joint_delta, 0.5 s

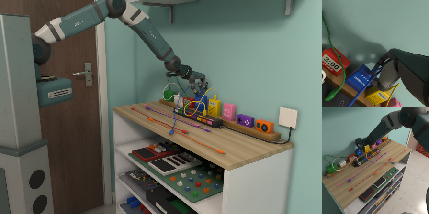R joints 38 54 83 -15 -8, 651 -455 114, 23 -29 -93, 79 -49 35, 1, tips 17 35 107, 19 57 109, 7 45 63. Torso joints 712. Base. Camera -671 -816 376, 89 39 -24, 41 -91 1

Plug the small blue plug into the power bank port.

R500500489531499499t502514493i502486491m500501499 B500500500
